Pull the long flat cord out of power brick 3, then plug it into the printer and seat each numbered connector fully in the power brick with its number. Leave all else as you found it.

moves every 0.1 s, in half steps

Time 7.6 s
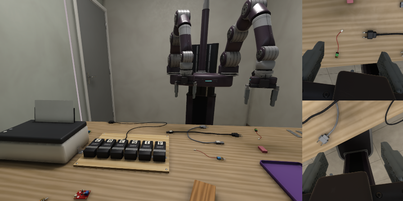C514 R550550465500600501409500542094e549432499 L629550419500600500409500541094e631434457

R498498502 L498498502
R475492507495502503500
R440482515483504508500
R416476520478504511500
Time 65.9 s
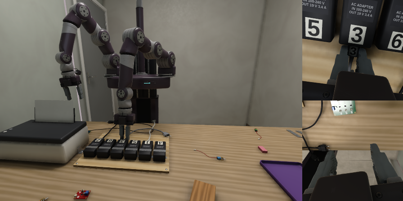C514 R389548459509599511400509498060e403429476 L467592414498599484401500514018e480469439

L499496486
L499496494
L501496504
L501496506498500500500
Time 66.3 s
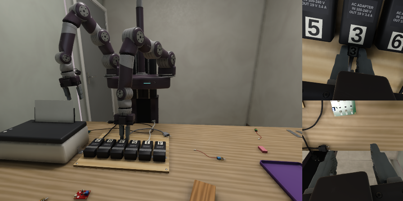C514 R389549458509599511400509498060e403429475 L467592414498599483401500513018e480469440

hold
hold
hold
L501496506500500500518
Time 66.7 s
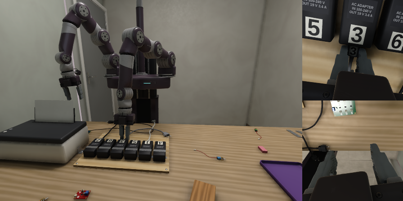C514 R389549458509599511400509498060e403429476 L467592414498599483401500513023e480469440

hold
hold
hold
L504496501500500500504
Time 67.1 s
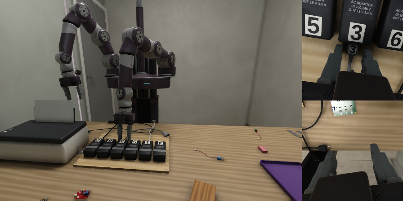C514 R389549458509599511400509498060e403429476 L467592415498599483401500513040e480468440

L504472509
L504446518500500500510
L506436529504498499500
L510434539508498498500
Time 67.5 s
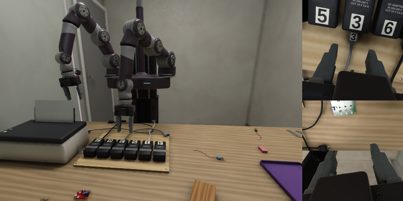C514 R389549458509599511400509498060e403429476 L468580419498599484401500512050e481459444

Re500500500 L520436537505494497500e516440527
L535440527499484494500
L547442527492478493500
L557440518484474493503
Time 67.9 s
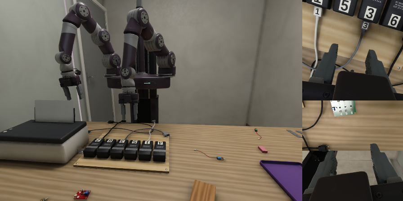C514 R389548458509599511400509498060e403429476 L475566424504598480400504500050e485445451

L568444512477468491500
L573442505471464490500
L576440502469462488500
L576440502469460488503e523466538
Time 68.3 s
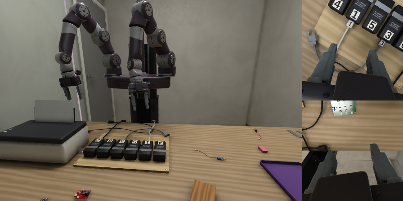C514 R389549458509599511400509498060e403429476 L488555424515592465403507476053e491435458

L579440503469460488500
L579438503469460488500
L579438503469462488500
L575442504471464488504
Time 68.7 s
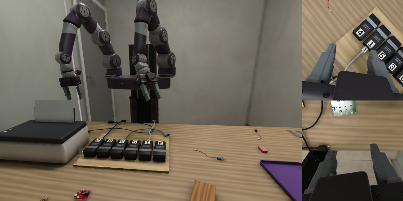C514 R389548458509599511400509498060e404430476 L505542424533581451415504448056e496428466

L564448504473468489500
L546464504482476492500
L523484503
L507494503498496498500
